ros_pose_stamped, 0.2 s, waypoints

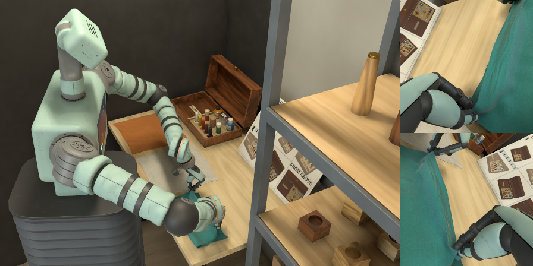R 445 -72 35, 0 0 -100, 50 87 0, 0, tips 7 36 104, 17 36 103, 8 46 107. L 365 117 36, -28 4 -96, -96 2 28, 0, tips 13 -35 105, 19 -43 106, 4 -36 104. Base. Camera 313 -1149 1218, 5 81 -59, 100 -6 0
right_pose: {position: {x: 0.4448, y: -0.0718, z: 0.0349}, orientation: {x: -0.259, y: -0.966, z: -0.001, w: 0.000}}
right_gripper: {position: 0.0000}
right_thumb: {thumb_x: 0.0068, thumb_y: 0.0363, thumb_z: 0.1043}
right_index: {index_x: 0.0172, index_y: 0.0355, index_z: 0.1030}
right_middle: {middle_x: 0.0081, middle_y: 0.0462, middle_z: 0.1069}
left_pose: {position: {x: 0.3654, y: 0.1166, z: 0.0356}, orientation: {x: 0.691, y: -0.709, z: -0.113, w: 0.085}}
left_gripper: {position: 0.0000}
left_thumb: {thumb_x: 0.0133, thumb_y: -0.0348, thumb_z: 0.1046}
left_index: {index_x: 0.0192, index_y: -0.0431, index_z: 0.1059}
left_middle: {middle_x: 0.0041, middle_y: -0.0364, middle_z: 0.1044}
base: {forward: 0.0000, left: 0.0000, turn_left: 0.000}

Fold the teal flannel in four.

right_pose: {position: {x: 0.4510, y: -0.0706, z: 0.0264}, orientation: {x: -0.249, y: -0.968, z: -0.002, w: -0.003}}
right_thumb: {thumb_x: 0.0161, thumb_y: 0.0641, thumb_z: 0.0904}
right_index: {index_x: 0.0154, index_y: 0.0227, index_z: 0.0957}
right_middle: {middle_x: 0.0041, middle_y: 0.0334, middle_z: 0.1008}
left_pose: {position: {x: 0.3690, y: 0.1195, z: 0.0256}, orientation: {x: 0.701, y: -0.699, z: -0.112, w: 0.087}}
left_thumb: {thumb_x: 0.0164, thumb_y: -0.0626, thumb_z: 0.0900}
left_index: {index_x: 0.0145, index_y: -0.0210, index_z: 0.0942}
left_middle: {middle_x: 0.0041, middle_y: -0.0291, middle_z: 0.1002}
